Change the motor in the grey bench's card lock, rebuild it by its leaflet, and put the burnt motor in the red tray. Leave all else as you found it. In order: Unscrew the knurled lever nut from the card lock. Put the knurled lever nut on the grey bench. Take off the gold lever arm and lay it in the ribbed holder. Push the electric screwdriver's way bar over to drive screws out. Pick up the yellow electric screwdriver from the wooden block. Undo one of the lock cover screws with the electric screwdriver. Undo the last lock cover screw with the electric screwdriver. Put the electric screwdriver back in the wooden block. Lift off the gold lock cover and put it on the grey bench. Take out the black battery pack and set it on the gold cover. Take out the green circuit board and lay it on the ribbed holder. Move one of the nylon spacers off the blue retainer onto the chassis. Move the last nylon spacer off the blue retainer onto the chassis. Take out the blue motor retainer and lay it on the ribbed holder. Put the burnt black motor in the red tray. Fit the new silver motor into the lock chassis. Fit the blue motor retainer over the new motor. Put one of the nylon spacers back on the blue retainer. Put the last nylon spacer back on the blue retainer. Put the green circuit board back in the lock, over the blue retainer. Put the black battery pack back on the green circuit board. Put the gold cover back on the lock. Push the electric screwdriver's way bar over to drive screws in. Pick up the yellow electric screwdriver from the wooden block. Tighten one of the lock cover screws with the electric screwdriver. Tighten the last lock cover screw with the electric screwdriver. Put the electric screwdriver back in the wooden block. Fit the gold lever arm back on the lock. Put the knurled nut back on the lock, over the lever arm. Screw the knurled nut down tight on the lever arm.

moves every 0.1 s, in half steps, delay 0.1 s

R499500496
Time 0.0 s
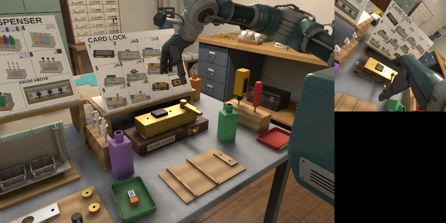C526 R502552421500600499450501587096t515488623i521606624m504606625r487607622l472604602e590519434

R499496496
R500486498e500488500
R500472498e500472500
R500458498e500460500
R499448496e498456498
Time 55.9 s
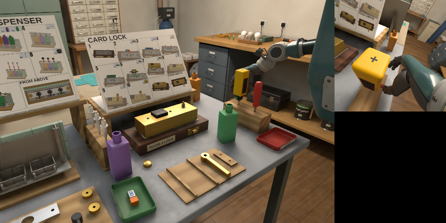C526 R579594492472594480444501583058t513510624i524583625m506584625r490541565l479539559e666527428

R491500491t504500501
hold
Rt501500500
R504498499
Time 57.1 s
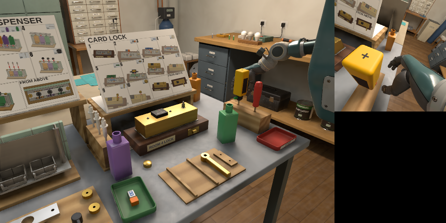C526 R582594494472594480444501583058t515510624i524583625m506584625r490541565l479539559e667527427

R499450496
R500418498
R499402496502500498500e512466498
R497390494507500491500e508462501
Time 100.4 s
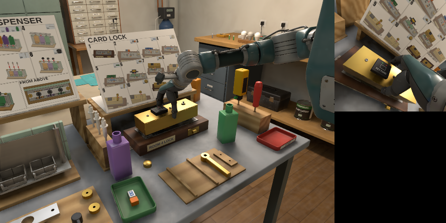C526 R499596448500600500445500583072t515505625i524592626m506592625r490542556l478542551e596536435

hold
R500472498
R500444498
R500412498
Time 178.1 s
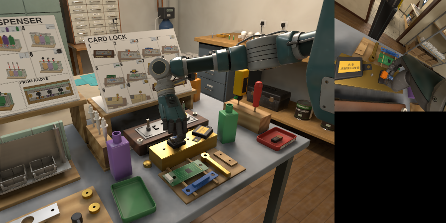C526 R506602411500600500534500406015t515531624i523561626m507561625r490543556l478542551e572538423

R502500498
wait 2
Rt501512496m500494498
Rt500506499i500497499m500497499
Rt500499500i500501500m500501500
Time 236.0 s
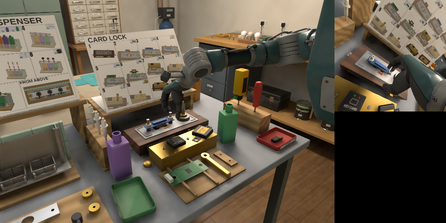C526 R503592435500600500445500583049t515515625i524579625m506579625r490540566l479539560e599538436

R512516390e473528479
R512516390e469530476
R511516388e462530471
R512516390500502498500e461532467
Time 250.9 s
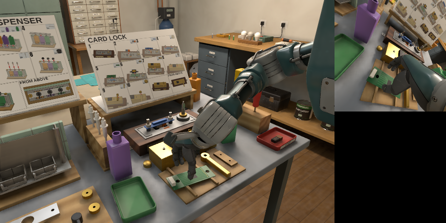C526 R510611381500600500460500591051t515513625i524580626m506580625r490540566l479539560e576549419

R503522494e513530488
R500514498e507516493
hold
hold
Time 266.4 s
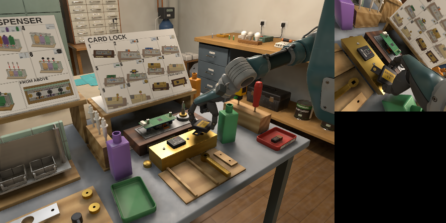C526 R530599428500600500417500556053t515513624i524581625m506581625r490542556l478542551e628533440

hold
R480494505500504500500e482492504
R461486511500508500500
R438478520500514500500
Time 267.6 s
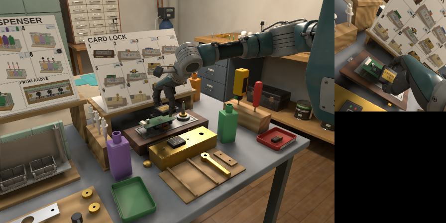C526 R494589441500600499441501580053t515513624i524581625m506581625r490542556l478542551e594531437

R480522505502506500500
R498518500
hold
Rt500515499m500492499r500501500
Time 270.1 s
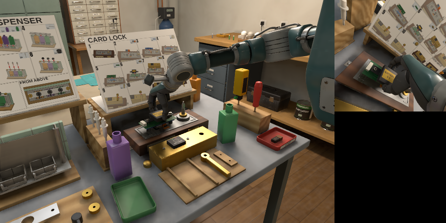C526 R491596443500600500444500583053t515513625i524581625m506581625r490543556l478542551e588534433

hold
R500506498
R500514498
R499516496
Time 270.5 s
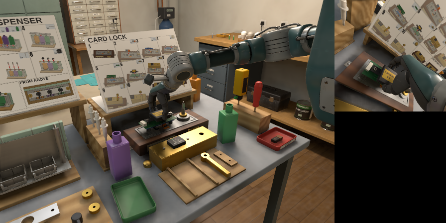C526 R491596443500600500444500583053t515513625i524581625m506581625r490543556l478542551e588534433

R499510496
hold
hold
hold
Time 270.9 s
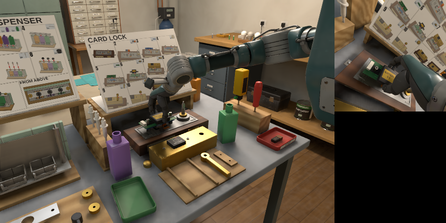C526 R491598443500600500444500583053t515513625i524581625m506581625r490543556l478542551e587535433

Rt500508499i500497500m500496499
Rt500499500i500499500m500499500
Ri500501500m500501500
Rt500499500i500502500m500502500
Rt500499500i500503500m500503500
Rt500498500i500503500m500503500
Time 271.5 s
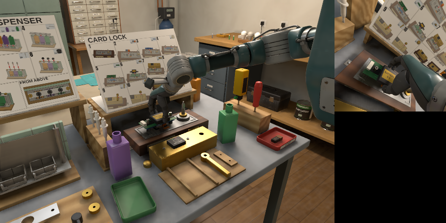C526 R491598443500600500444500583057t515511625i524583625m506583625r490543556l478542551e587535433

Rt500492500i500507500m500507500r500499502l500499503
Rr500498506
Rr500499505l501498506
Rr500499503l500499503
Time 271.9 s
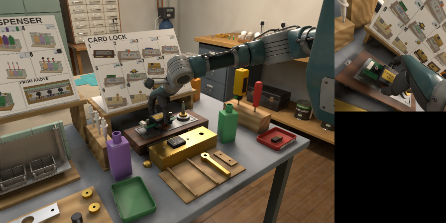C526 R491598443500600500444500583070t515504625i524590625m506590625r490541560l478541553e587535433

Rr500500502
Rr500500502l500500502
R500494498r500500502
R500486498r500500502
R500478498r500500502l501500502
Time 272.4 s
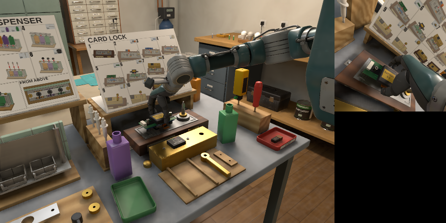C526 R491598443500600500444500583072t515503625i524590625m506590625r490541563l478540557e588535433

R500478498
R500484498
R500492498r500499501
hold
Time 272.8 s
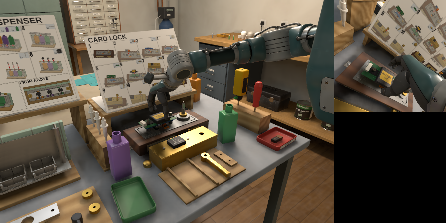C526 R491594443500600500444500583072t515503625i524590625m506590625r490541565l479539559e588534433

hold
R510486487t500497500i500504500m500504500
R524474471t500492500i500509500m500509500e518486512
R544474448i500508500m500508500e532488516
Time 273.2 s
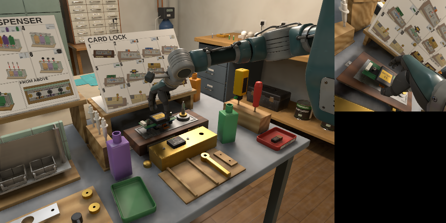C526 R492592441500600500444500583076t515501625i524592625m506592625r490540566l479539559e588533434

R560486432e538496515
R569498422498500500500e540508511
R568510420e537516507
R563530425e528526500
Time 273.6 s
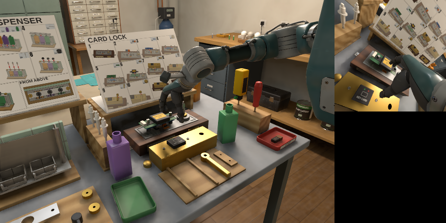C526 R504590428499600500444499583089t515495625i524599625m506599625r490540566l479539559e596532437

R552546437
R531550460
R514546480
R503528494
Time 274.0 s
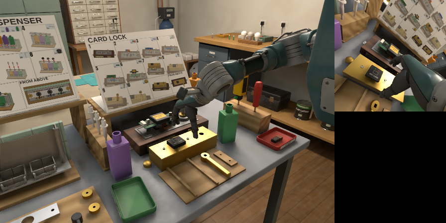C526 R513599418500600500444500583089t515495625i524599625m506599625r490540566l479539559e601538436

R499510496
hold
hold
R498514498
R498528498
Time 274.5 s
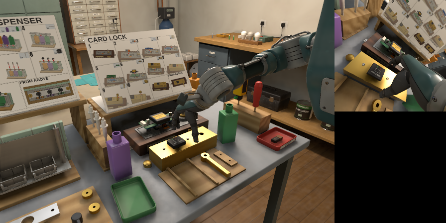C526 R513601417500600500444500583089t515495625i524599625m506599625r490540566l479539559e601540436

R499538496
R500536498e499512494
R499532496
R500524498
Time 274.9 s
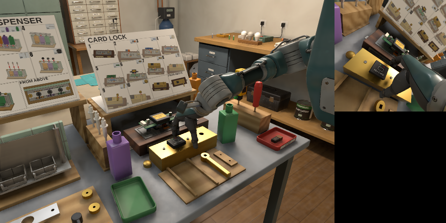C526 R513608417500600500444500583089t515495625i524599625m506599625r490540566l479539559e601543434

hold
R500504498
hold
hold
Rt500502500i500497500m500497500
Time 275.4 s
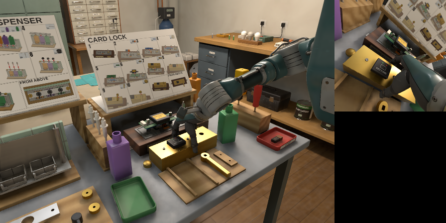C526 R513611417500600500444500583089t515495625i524599625m506599625r490540566l479539559e601545433

Rt500504500i500495500m500495500
R500500498i500495500m500495500
Rt500503500i500495500m500495500
Rt500503500i500495500m500495500
Rt500503500i499500500m500499500
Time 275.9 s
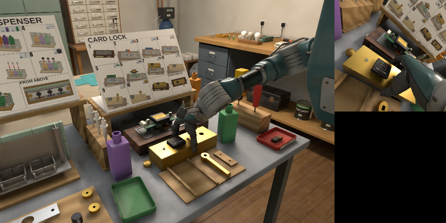C526 R513611417500600500444500583079t515499625i524593625m506593625r490540566l479539559e601545433

Rt500503500i500501500m500501500
Rt500504500i500496500m500497500
Rt501518500i500488500m500489499r500500498l500500498
Rt501532498i499482500m500482498r500500497
Rt502537497i499481500m499482498l501500497
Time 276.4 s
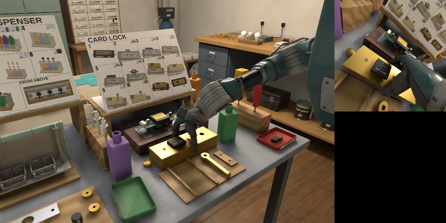C526 R513611417500600500444500583074t515502625i524591625m506591625r490540566l479539559e601545433

Rt502538495i499480499m499481497r500500497
Rr500500497l501501498
Rl500500498
Rr500500497l500500498
hold
Rr500501497l500501498
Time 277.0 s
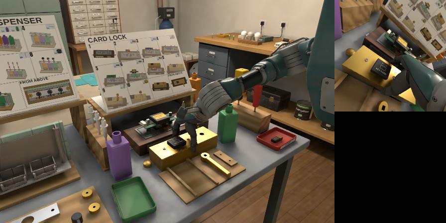C526 R513611417500600500444500583072t515503625i524590625m506590625r490540560l479540554e601545433

hold
R500498498
R500490498m500481497r500501498l500501498
R500480498
R498468498
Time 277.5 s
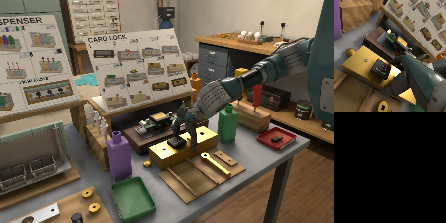C526 R513611417500600500444500583072t515503625i524590625m507590625r490541557l478541552e601545434

R497464496i498480499r500502499
R497470496
hold
hold
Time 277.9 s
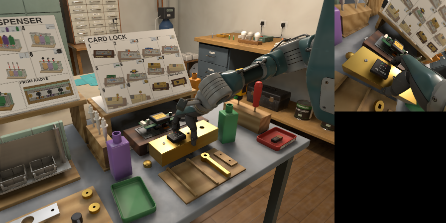C526 R513605417500600500444500583072t515503625i524590625m507590625r490543556l478542551e601542435

hold
R500474500e499482506
R498448502e500470512
R492418515500500502500e500456516
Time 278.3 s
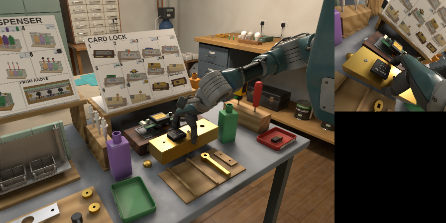C526 R513602418500600500444500583072t515503625i524590625m507590625r490543556l478542551e601541435

R485408526e500450518
R476406550498500502500e500446516
R468418565e502452514
R460434582e495458509
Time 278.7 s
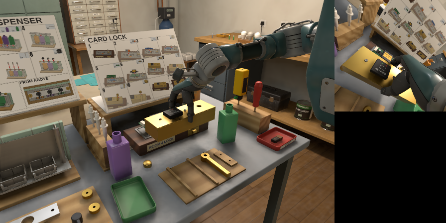C526 R510585425499600499444500583072t515503625i524590625m507590625r490543556l478542551e601532438

R457450586500500502500e491466505
R455466589e488478502
R460482580500500502500e484488498
R475504552e487504496
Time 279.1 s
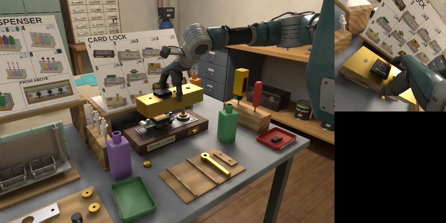C526 R501576443498600498444501583072t515503625i524590625m507590625r490543556l478542551e600525440

R489522522500500502500e496510497
R496520501
hold
hold
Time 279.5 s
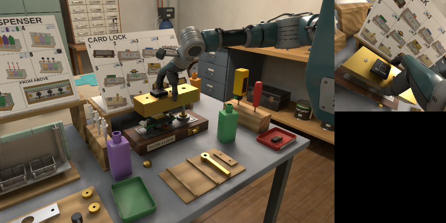C526 R499579448498600498444501583072t515503625i524590625m507590625r490543556l478542551e598525439

hold
R499520496
R499544496
R499562496
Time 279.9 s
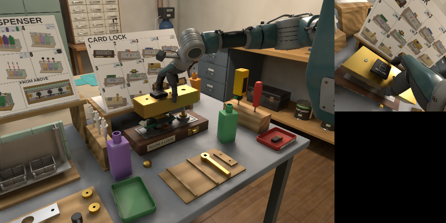C526 R499582448498600498444500583072t515503625i524590625m507590625r490543556l478542551e598526439

R500562498
R499554496
R499538496
R499518496
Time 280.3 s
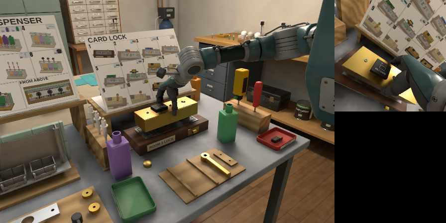C526 R499594448498600498444500583072t515503625i524590625m507590625r490543556l478542551e597533437

R500504498
hold
hold
R499498496
R499500496e498496500
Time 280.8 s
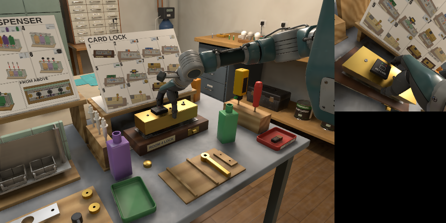C526 R499596448498600498444500583072t515503625i524590625m507590625r490543556l478542551e597535436

R499502496500502500500e498496500
hold
hold
R500498498
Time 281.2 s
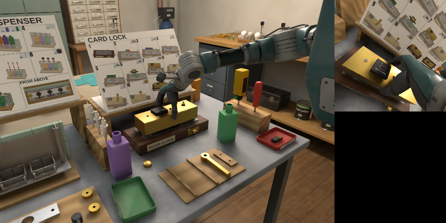C526 R499597448498600498444500583072t515503625i524590625m507590625r490543556l478542551e597534436

hold
R499500496
hold
hold
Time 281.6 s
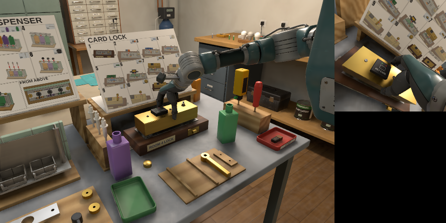C526 R499597448498600498445500583072t515503625i524590625m507590625r490543556l478542551e597535436

R500498498
hold
hold
R499498496
hold
hold
R500498498
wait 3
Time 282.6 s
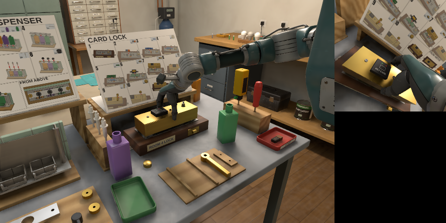C526 R499598448498600498445500583072t515503625i524590625m507590625r490543556l478542551e597535436

R500498498
hold
R500500498
R500500498
hold
R500498498
hold
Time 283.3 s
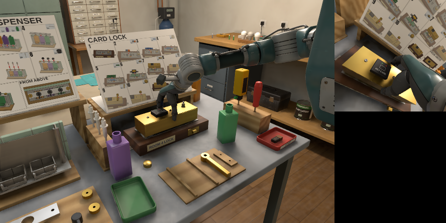C526 R499598448498600498445500583072t515503625i524590625m507590625r490543556l478542551e597535436

hold
R499498496
R499500496
hold
R500500498
hold
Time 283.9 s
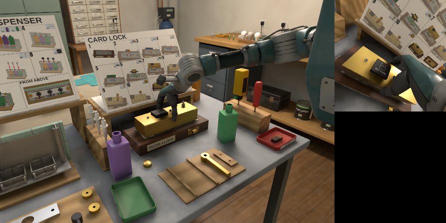C526 R499599448498600498445500583072t515503625i524590625m507590625r490543556l478542551e597536436

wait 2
R500500498t501519499i500490500m500490499
Rt500501500i500500501m500499500
Rt500499500i500501500m500501500
Rt500499500i500502500m500502500
Rt500499500i500502499m500502500
Rt500498500i500503500m500503500
Rt500494500i500506500m500507500r500498504l500499503
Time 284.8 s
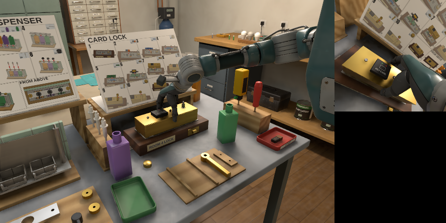C526 R499599448497600498445500583078t515500624i524593625m507593625r490543556l478542551e597536436

Rt500495500m500506500r500499504
Rr500498507l501498506
Ri500501500
Rr499500504l500500503
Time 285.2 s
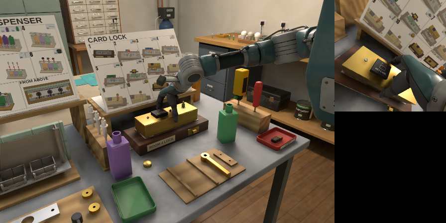C526 R499599448498600498445500583089t515495624i524598625m507599625r490541561l478540555e597536436

Rr500500502l500500502
R499488496r500500502l500500502
R499468496
R500454498r500500502
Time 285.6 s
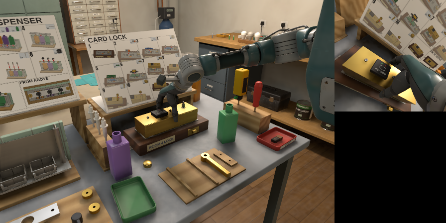C526 R499598448497600498445500583089t515495624i524599625m507599625r490541565l478539559e597536436

R500454498r500499501
R500464498
hold
R499496496
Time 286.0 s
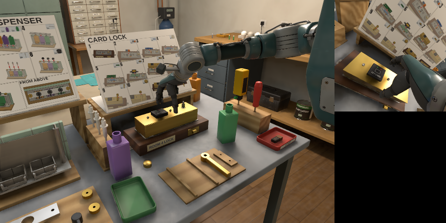C526 R499590448497600498444500583089t515495624i524599625m507599625r490540566l478539559e597532437

hold
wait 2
R519498508502500498500t500503500i500497500m500497500e513490506
R541498519503500494500t500508500i500491500m500491500
R565496532505500489500t500512500i500488500m500488500
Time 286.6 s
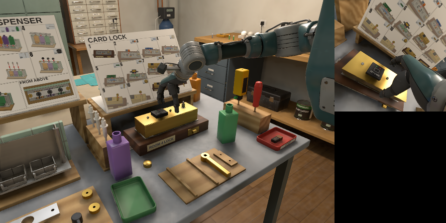C526 R501590450499600499445500583086t515496625i524597625m507597625r490540566l478539559e598531438

R578496538506500483500t500511500i500488500m500488500
R586496543508500481500t500504500i500498500m500497500e554476515
R588498543509500479500t501521499i499490500m499490499r500501498l500500499
R590498543509500477500t500503500i500498500m500498500r500501500l500500501
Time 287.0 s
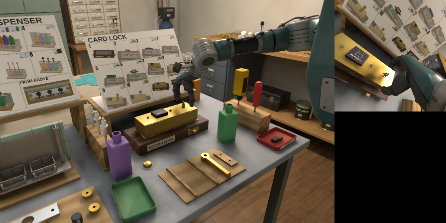C526 R518589458510599503445503583064t515507625i524586625m507586625r490540566l478539559e609528441

R590498543509500475500t500513499i499492500m500492499r500500499l501500500
R588496543509500477500t499493500i500502500m500502501r500500501l501500501e549476506
R589496545509500477500
R591500545509500477500
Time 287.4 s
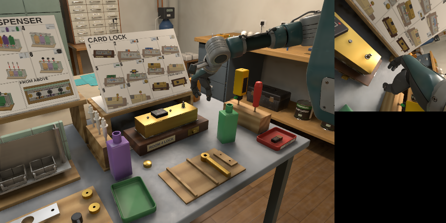C526 R537588468526596510445506584050t515516624i523581626m506581625r490540565l479539559e620523442

R590504543509500477500
R586510541508500481500
R575516537506500483500e540492497
R552528525504500487500
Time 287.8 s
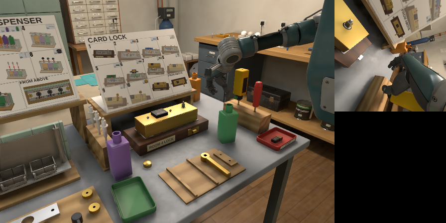C526 R556590478540591515447510584057t515511625i523583626m506583626r490541566l479539560e630521442

R526532511
R506522501
R502508498
hold
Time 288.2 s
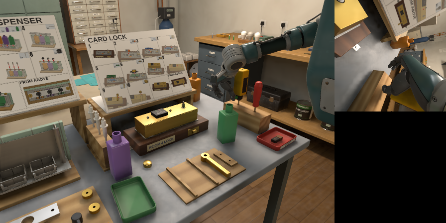C526 R562595480544589516447511584057t515511625i523583626m506583626r490541566l479539560e633522442

hold
R500498500
R502496502
R506496503
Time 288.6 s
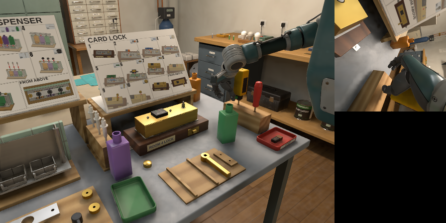C526 R562595481544589516447511584057t515511625i523583626m506583626r490541566l479539560e633522442

R508498503
R508498503
R508498503
R509498505
